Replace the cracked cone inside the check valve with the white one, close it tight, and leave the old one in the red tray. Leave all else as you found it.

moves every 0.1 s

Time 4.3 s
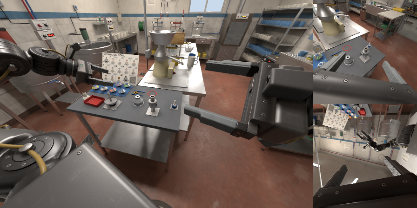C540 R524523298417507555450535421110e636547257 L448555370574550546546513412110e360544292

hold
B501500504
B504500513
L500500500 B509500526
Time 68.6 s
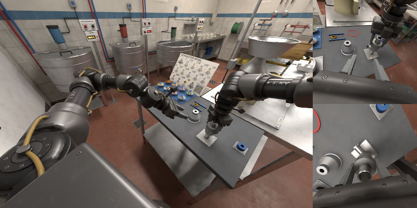C540 R580615340500600500517500402057e593519283 L542596350581557512515500401049e427554362

R500500500500504500490
R500500500500523500490
R500500500500544500500
R500500500500555500500
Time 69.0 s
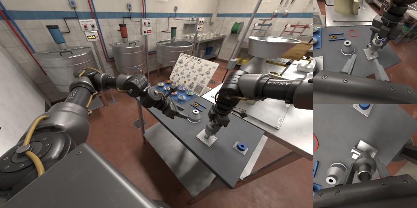C540 R580615340500600500475500403057e595521283 L542596350581557512515499401049e427554362

R500500500500557500500
R500500500500558500500
R500500501500558500500
R500500501500557500500
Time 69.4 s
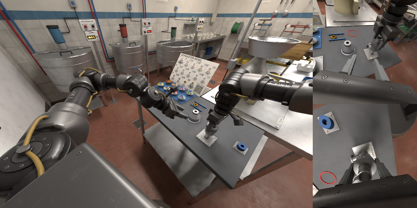C540 R580615340500600499411500454057e598527284 L542596350581557512515500401049e427554362

R500500501500557500500e503508501
R500500501500557500500e501499499
R500500501500558500500e500497499
R500500501500557499500e500499499
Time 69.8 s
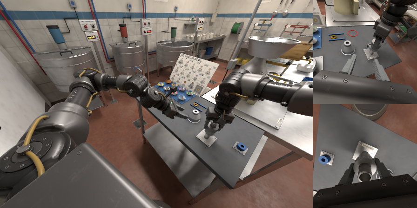C540 R580616340500600500407500536057e599529284 L542596350581557512515500401049e427555363

R500500501500556499500e500499499
R501500501500557499500e500499499
R501500500500558499500e500501500
R501500500500557499500e499501501
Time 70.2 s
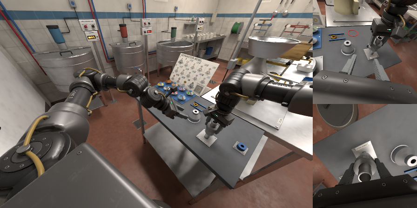C540 R580616340500600500464500593057e599529284 L542596350581557512515499401049e427554362

R501500500500557500500e498498501
R501500500500557500500e499500501
R501500500500557500500e499500501
R501500500499557500500e498500501
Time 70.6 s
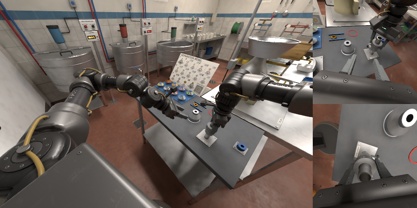C540 R580616340500600500545500589057e599529284 L542596350581557512515500401049e427555362

R501500500499558500500e497499501
R501500500499558500500e498501501
R501501500499557500500e499500500
R500501500500556500500e499498500
